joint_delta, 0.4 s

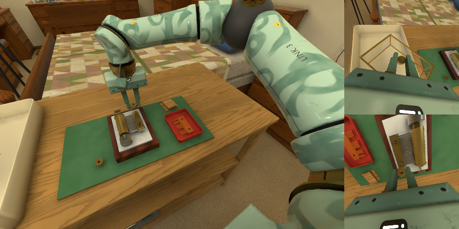R joints 125 22 -111 81 -99 96 -148, 590 -117 908, 0 0 -100, 12 99 0, 23. L joints 64 71 -32 114 -122 66 -8, 608 324 993, 74 -36 -57, -44 -90 0, 21. Torso joints 192. Base. Head -31 45. Camera 204 -42 1226, 60 -37 -71, -52 -86 0

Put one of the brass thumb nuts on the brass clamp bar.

R499509502528496493523490 L500501501501500500501479 B500500500
